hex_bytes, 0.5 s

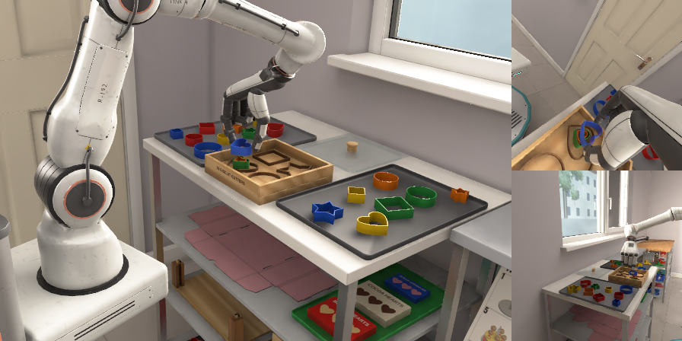R -15 452 1249, -2 100 2, -80 -3 60, 30, tips 21 31 177, 21 102 179, 9 61 103, -14 58 93, -30 56 83. Base. Camera 1391, 1 39 92, 100 -3 0

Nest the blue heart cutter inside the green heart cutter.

8307E88527FF80D763CCC800800800800800800800800800800800800800800800800800800
